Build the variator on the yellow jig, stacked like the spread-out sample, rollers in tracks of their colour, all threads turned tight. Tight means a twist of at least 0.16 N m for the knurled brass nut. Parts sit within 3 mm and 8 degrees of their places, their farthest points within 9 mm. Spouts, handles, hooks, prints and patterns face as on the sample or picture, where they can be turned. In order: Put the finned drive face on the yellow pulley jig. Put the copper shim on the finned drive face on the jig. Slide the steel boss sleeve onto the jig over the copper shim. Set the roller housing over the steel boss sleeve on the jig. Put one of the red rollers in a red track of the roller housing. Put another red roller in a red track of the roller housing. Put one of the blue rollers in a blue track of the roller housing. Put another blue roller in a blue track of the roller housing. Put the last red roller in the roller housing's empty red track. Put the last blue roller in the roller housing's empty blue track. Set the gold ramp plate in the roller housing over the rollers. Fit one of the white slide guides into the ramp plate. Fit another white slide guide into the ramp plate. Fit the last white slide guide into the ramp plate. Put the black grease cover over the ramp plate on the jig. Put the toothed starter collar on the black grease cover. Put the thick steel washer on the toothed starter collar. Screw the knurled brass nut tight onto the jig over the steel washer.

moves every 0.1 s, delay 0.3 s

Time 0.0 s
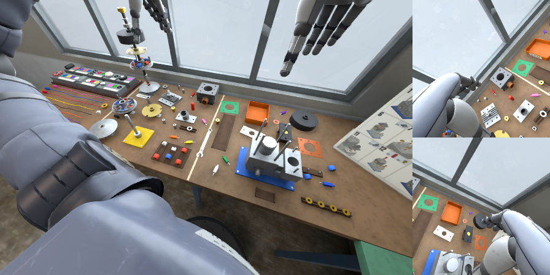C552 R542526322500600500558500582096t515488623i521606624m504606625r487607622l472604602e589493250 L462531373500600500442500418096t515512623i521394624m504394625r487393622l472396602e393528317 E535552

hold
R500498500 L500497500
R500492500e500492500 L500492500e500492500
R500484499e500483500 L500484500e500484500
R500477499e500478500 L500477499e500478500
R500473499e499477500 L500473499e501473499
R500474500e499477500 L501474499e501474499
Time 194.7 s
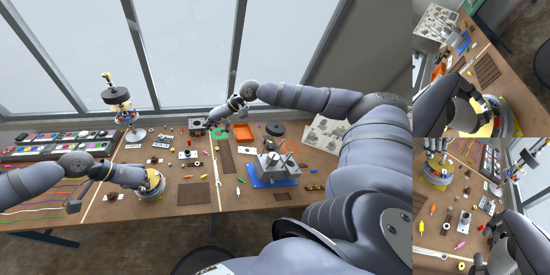C545 R511602366500600500402500517020t517522606i517572608m506543574r490540566l479539560e603547323 L440624311501599516400502491004t517466624i516439626m507455562r490457555l478458551e370556243 E476545

Lt500503500i500497500
Lt500503500i500497500
Lt500503500m500500502r500501501l500501501
Lm500501506r500503503
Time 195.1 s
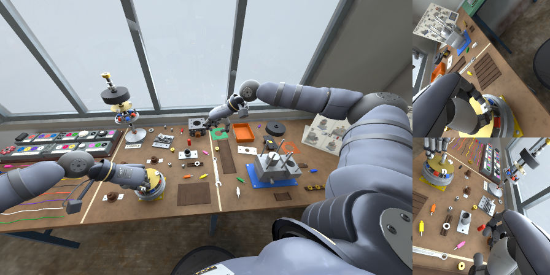C545 R511602366500600500402500517020t517522606i517572608m506543574r490540566l479539560e603547323 L440624311501599516400502491007t516468624i516437626m507455562r490457555l478458551e370556243 E476545

Lt499501500m500501508r500501505l500501504
L500497500m500501507r500501504
L500493500m500500505r500501506l501501506
L500492500r500501505
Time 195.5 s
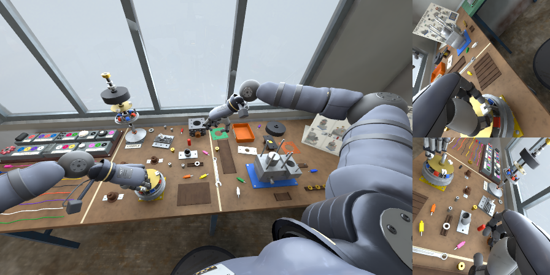C545 R511602366500600500402500517020t517522606i517572608m506543574r490540566l479539560e603547323 L440624311501599516400502491011t516471624i516434626m507456568r490459558l478459552e370556243 E476545

L500492499m499500502r500500504l501501504
Lm499500502r500500502
hold
hold
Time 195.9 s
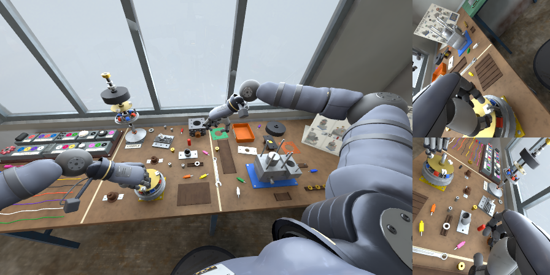C545 R511602366500600500402500517020t517522606i517572608m506543574r490540566l479539560e603547323 L440621311501599516400502491011t515472624i516434626m506457573r490460565l479461559e370555243 E476545

L498503500501500492500
L496505500502500486500i499500500
L496507500502500490500
L499506500501500496500
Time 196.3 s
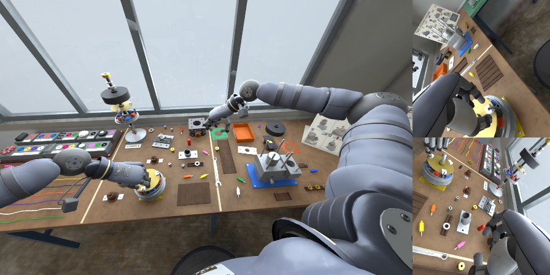C545 R511603366500600500402500517020t517522606i517572608m506543574r490540566l479539560e603547323 L440621310505599516401506491011t515472624i516434626m506457574r490460566l479461559e369557241 E476545

L501504500
hold
hold
L500500500t500501500
